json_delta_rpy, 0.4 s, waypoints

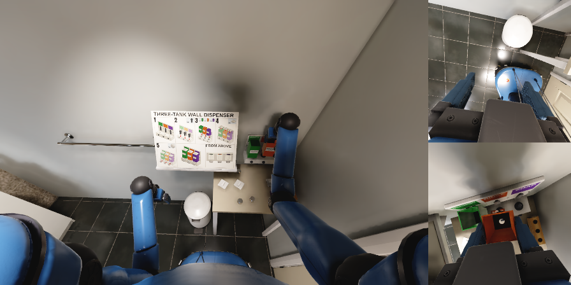R 656 -298 356, 40 -7 -91, -10 -99 3, 57. L 382 300 166, 10 0 -99, 0 -100 0, 94. Base. Camera 110 2 925, 68 2 -74, 3 -100 0

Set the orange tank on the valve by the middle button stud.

{"right": {"position": {"x": 26.2, "y": -5.4, "z": 21.6}, "rotation": {"roll": 1.9, "pitch": -0.3, "yaw": 5.3}, "grip": 0.54}, "left": {"position": {"x": -0.3, "y": 0.0, "z": 0.1}}}
